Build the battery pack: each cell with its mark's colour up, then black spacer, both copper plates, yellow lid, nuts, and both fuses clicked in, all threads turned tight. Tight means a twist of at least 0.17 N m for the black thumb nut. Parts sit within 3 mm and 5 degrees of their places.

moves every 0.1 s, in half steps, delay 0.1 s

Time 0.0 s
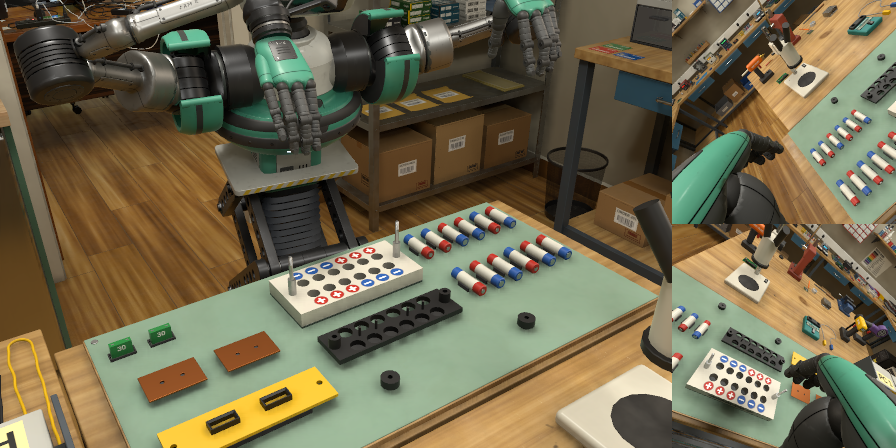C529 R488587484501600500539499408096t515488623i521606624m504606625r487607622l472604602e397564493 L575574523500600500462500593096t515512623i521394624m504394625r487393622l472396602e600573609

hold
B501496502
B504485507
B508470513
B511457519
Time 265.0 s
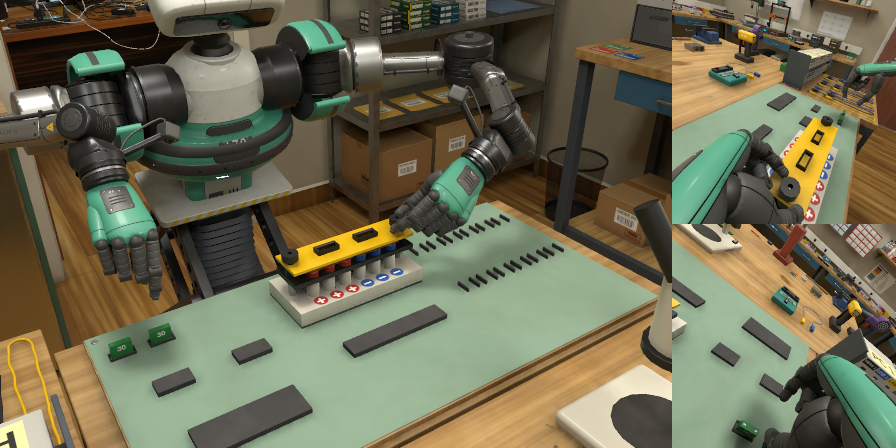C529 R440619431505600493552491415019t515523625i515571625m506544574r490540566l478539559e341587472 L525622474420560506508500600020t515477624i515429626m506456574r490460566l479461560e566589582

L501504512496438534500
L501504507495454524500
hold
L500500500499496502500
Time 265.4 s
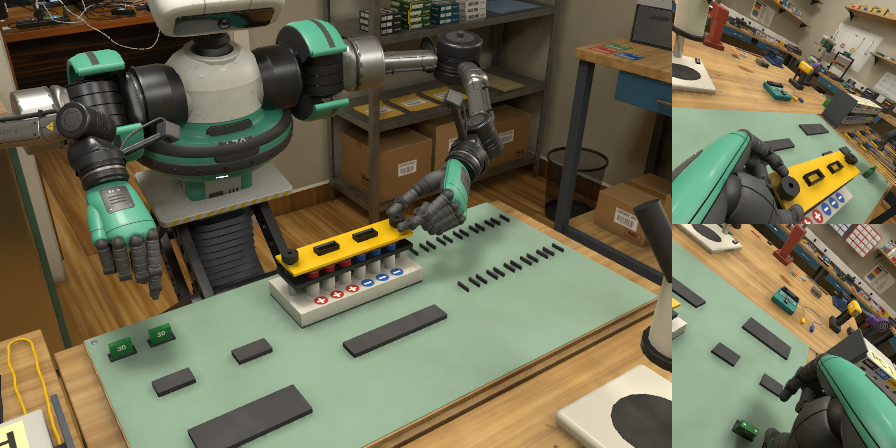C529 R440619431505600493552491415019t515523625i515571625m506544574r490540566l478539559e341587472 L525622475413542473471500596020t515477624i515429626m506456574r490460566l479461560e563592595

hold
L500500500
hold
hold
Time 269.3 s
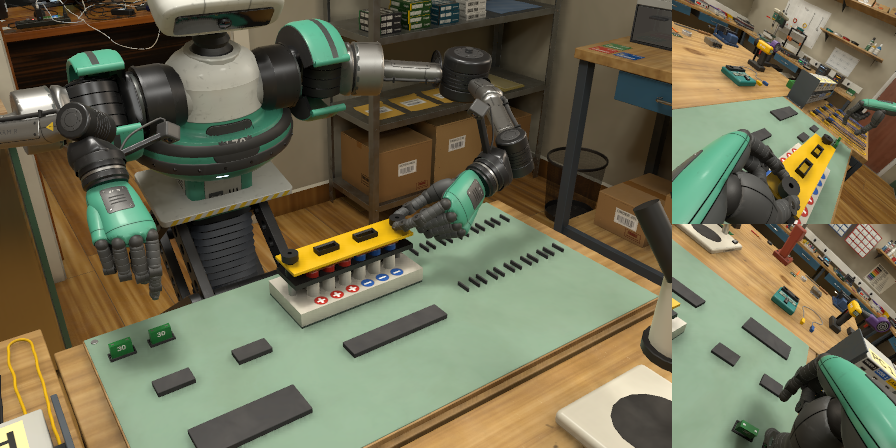C529 R440619431505600493552491415019t515523625i515571625m506544574r490540566l478539559e341586472 L525622474410542506507500600007t516467623i515436625m507455563r490458556l478458551e566596579

L502498496500510500500
L502498496500520500500e500516464
L501498494500524500500
L501498494500524500500e495522455
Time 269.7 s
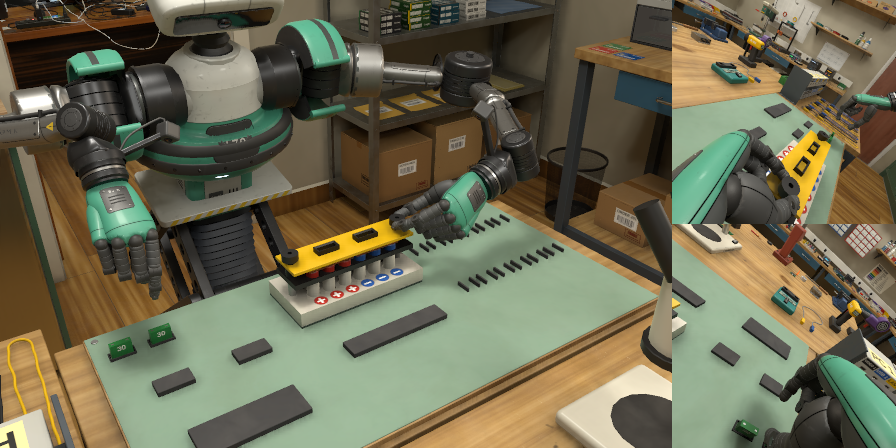C529 R440620431505600493552491415019t515523625i515571625m506544574r490540566l478539559e341587472 L525622473411542516518500598007t516467623i515436625m507455563r490458556l478458551e566598573

L502498496500516500500
hold
hold
hold
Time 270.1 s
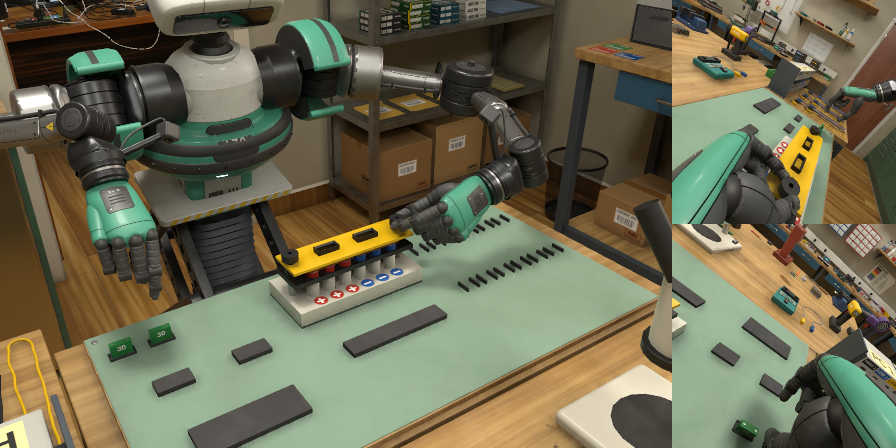C529 R440619431505600493552491415019t515523625i515571625m506544574r490540566l478539559e341586472 L525622473412542523525500597007t516467623i515436625m507455563r490458556l478458551e565600569

L502498496500512500500e497510479
L500498496501522498500e493518461
L501498494501526498500
L500498496500524500500e488520452
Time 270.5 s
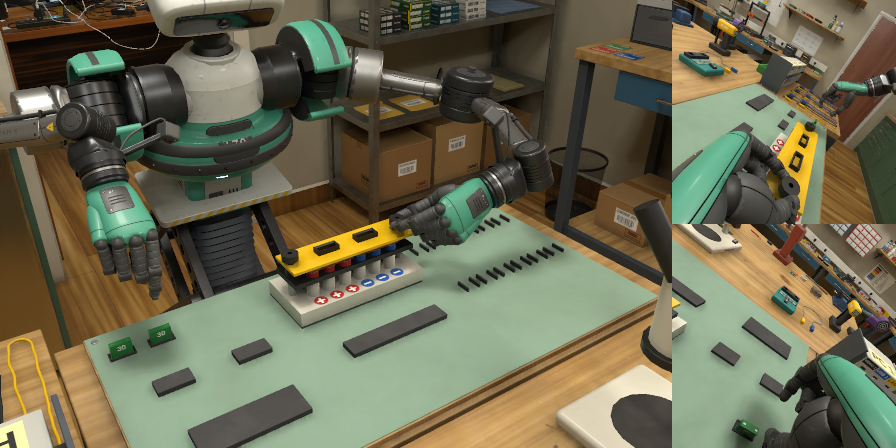C529 R440619431505600493552491415019t515523625i515571625m506544574r490540566l478539559e341587472 L525622473416542533537500593007t516467623i515436625m507455563r490458556l478458551e564603563

hold
L501498498500506500500
hold
hold
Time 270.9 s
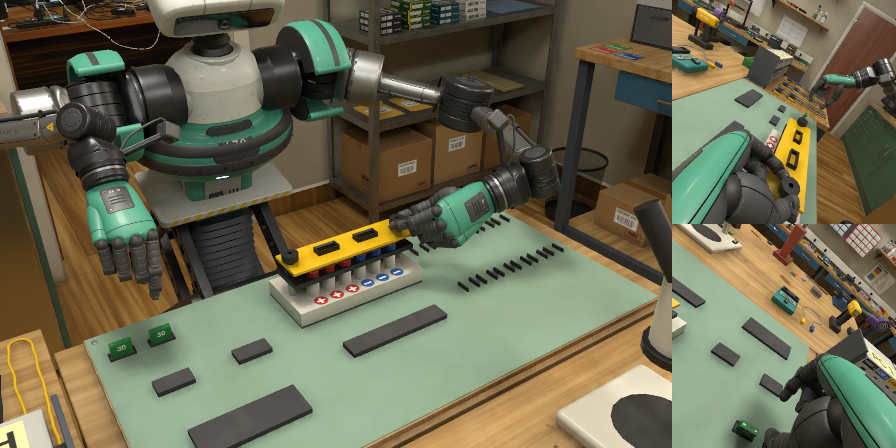C529 R440619431505600493552491415019t515523625i515571625m506544574r490540566l478539559e341587472 L525622473418542539543500590007t516467623i515435625m507455563r490458556l478458551e563605559

L501498498500510500500
L500498496500516500500
L500498496500514500500
hold
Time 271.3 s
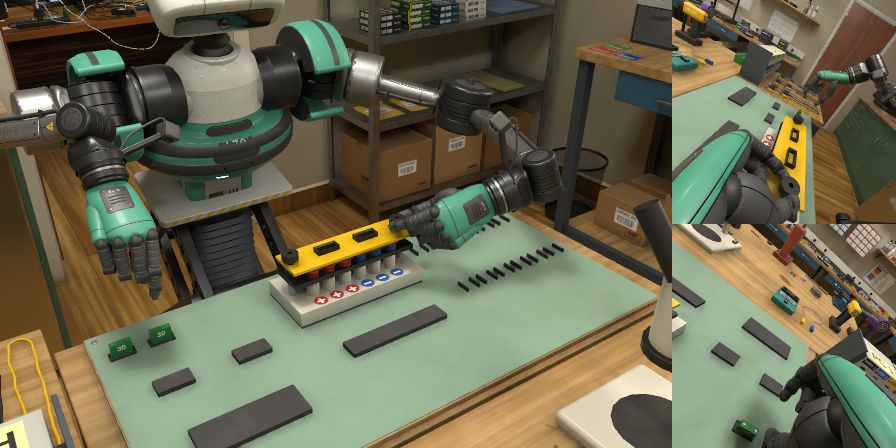C529 R440619431505600493552491415019t515523625i515571625m506544574r490540566l478539559e341587472 L525622473421542545550500587007t516467623i515436625m507455563r490458556l478458551e562605554

hold
Lt504466484i508539481r500499500
Lt501488496i502514496
Lt500501500i500499500r500501500
Li500498500r500501500
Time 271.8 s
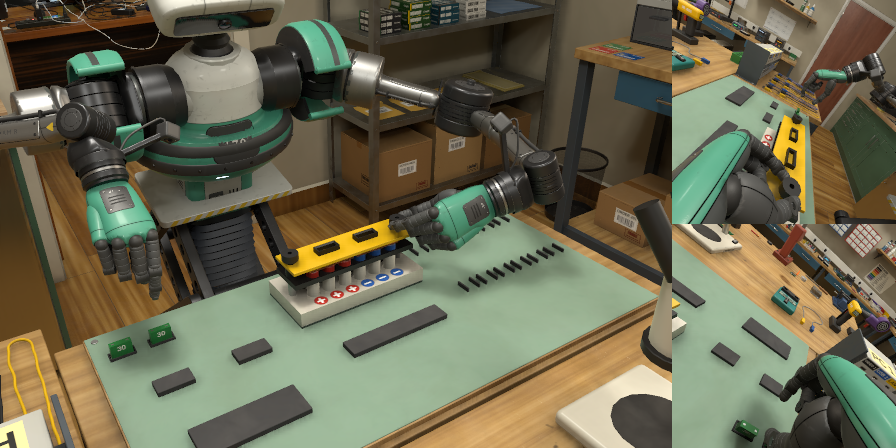C529 R440619431505600493552491415019t515523625i515571625m506544574r490540566l478539559e341587472 L525622473422542545550500586009t516469624i515435625m507455563r490458556l478458551e562605554

Lt500500499i500498500
Lt500501500i500498500
Lt500506500i500495500m500500502r500500501l500501501
Lt499509500i500493500m500501506r500502503l500501503
Lt499507500i500495500r500501506
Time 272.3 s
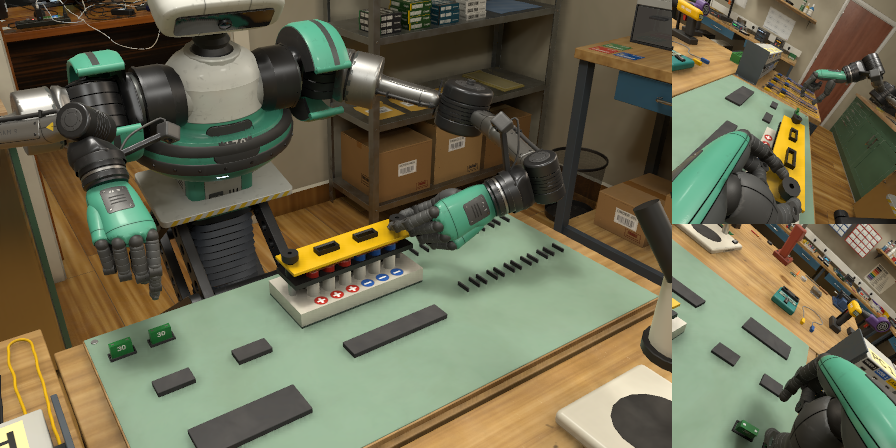C529 R440619431505600493552491415019t515523625i515571625m506544574r490540566l478539559e341587472 L525622473422542546550500586016t516473624i515430625m506455564r490459557l478459551e562605554

Li500499500m500500506l501501506
Li500502500m500500506r500500503l501500504
Lr500500502l500500503
Lr500500502l500500502
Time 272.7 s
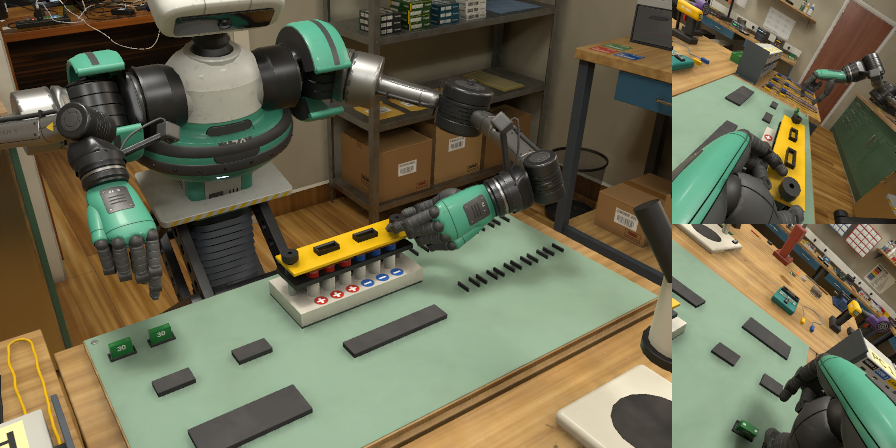C529 R440619431505600493552491415019t515523625i515571625m506544574r490540566l478539559e341587472 L525622473422542546550500586022t515478624i515428625m507456572r490460562l479460557e562605554

Lr500500502
Lr500500502
L499500502500494500500r500500502l501500501
L502500505500472500500m500500501
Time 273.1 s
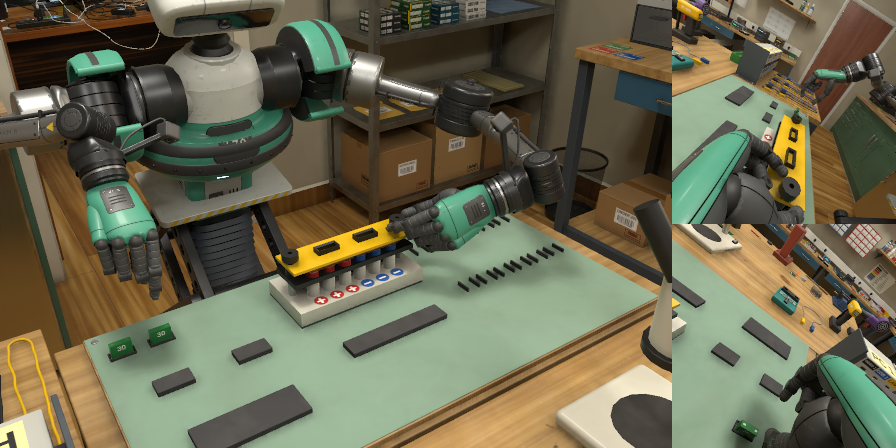C529 R440619431505600493552491415019t515523625i515571625m506544574r490540566l478539559e341587472 L525622473421542544549500587021t515478624i515428625m507456574r490460565l478460559e562605555

L505500512500446500500l500501501
L505498516500432500500
L503498517500428500500
L500498513500428500500
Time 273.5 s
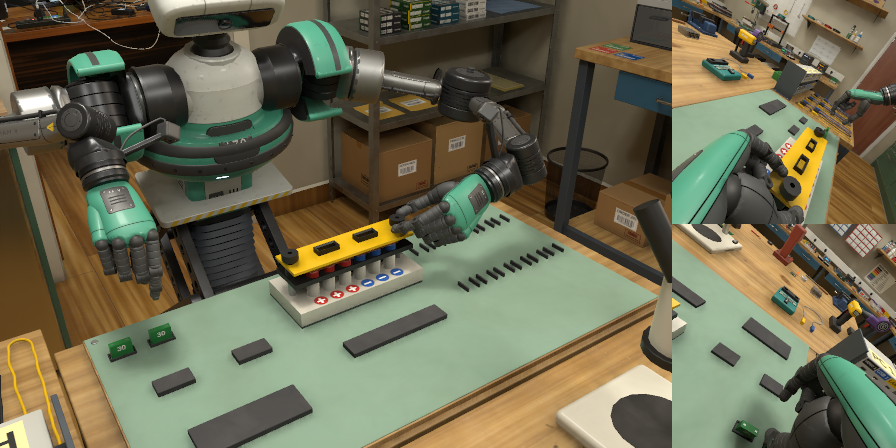C529 R440619431505600493552491415019t515523625i515571625m506544574r490540566l478539559e341587472 L526622474410542507507500600021t515478624i515428625m507456574r490460566l478461560e565603579

L498500513500430500500
L497500510500438500500
L496500509500446500500
L496500507500452500500
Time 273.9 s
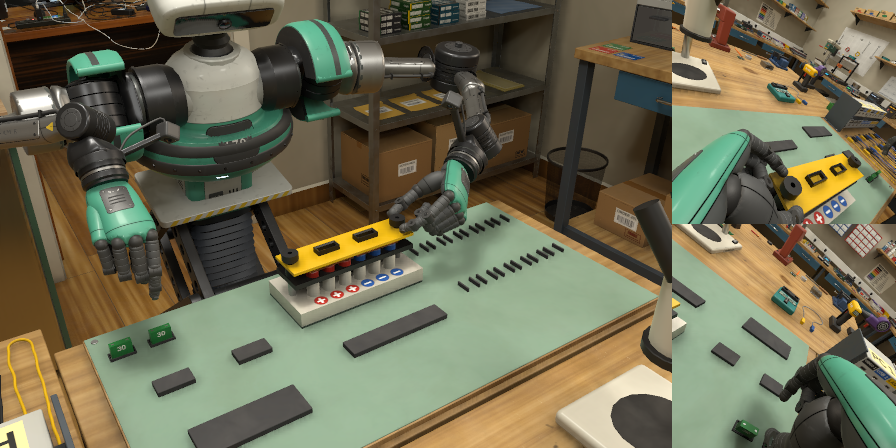C529 R440619431505600493552491415019t515523625i515571625m506544574r490540566l478539559e341587472 L525622475416543466463500593021t515478624i515428625m507456574r490460566l478461560e562596598

L497500505499464502500
L498500504499474502500
L499500502500478500500
L499500502502480501500
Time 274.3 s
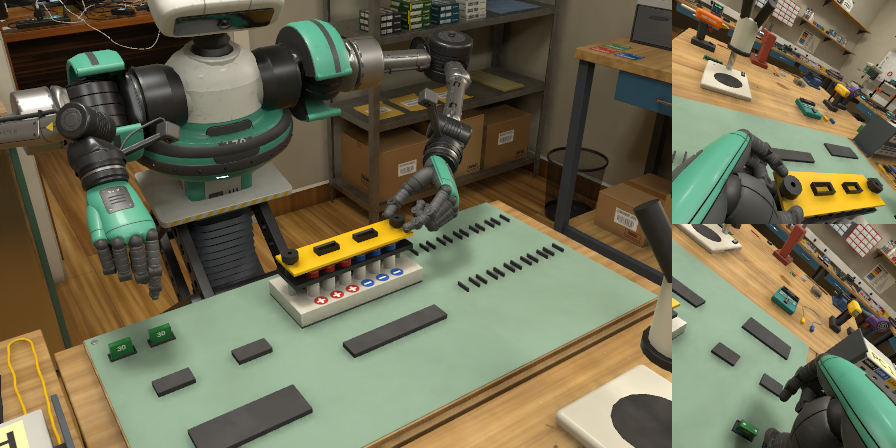C529 R440619431505600493552491415019t515523625i515571625m506544574r490540566l478539559e341587472 L525622475425542449444500583021t515478624i515428625m507456574r490460566l478461560e560593604

L496500503500480500500t500499501
L496500503500480500500
L499498502500482500500
L500496500500488500500
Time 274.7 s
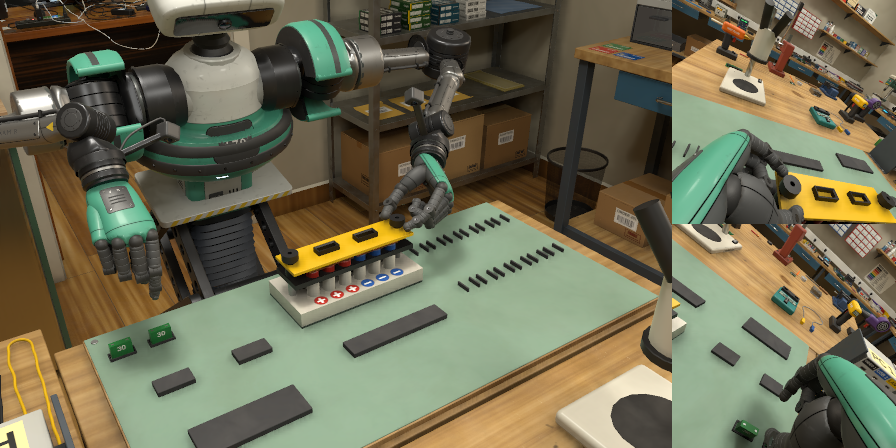C529 R440619431505600493552491415019t515523625i515571625m506544574r490540566l478539559e341587472 L524622475432542440434499575021t515478625i515428625m507456574r490460566l478461560e560592605

hold
hold
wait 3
Lt500494499i500504500
hold
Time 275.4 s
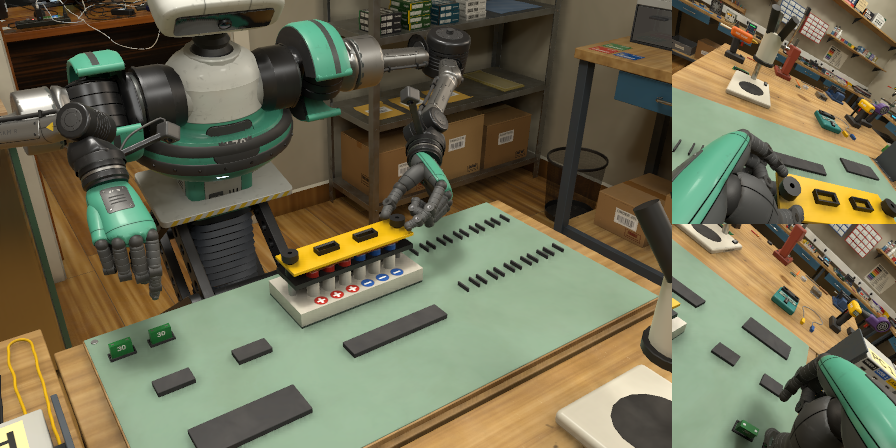C529 R440619431505600493552491415019t515523625i515571625m506544574r490540566l478539559e341587472 L524622475433542438432500573020t515477625i515428625m507456574r490460566l478461560e560592605

L500500500t500495500i500504500
Lt500497500i500504500
Lt500497500i500504500
Lt500496500i500504500
